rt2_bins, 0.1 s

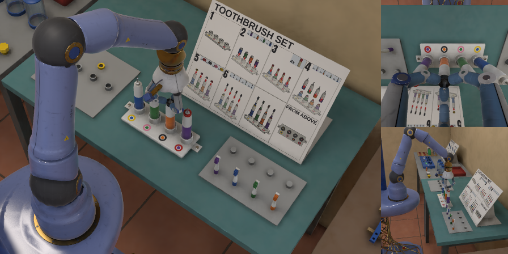R 446 -24 985, -1 0 -100, 50 86 0, 16, tips 0 -17 132, 15 8 132, -13 7 131. Base. Camera -285 -560 2186, 48 31 -82, 58 -81 4

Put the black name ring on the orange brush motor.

0 128 128 128 128 128 128 222 128 128 128 128 128 128 128 129 128 128 128 128
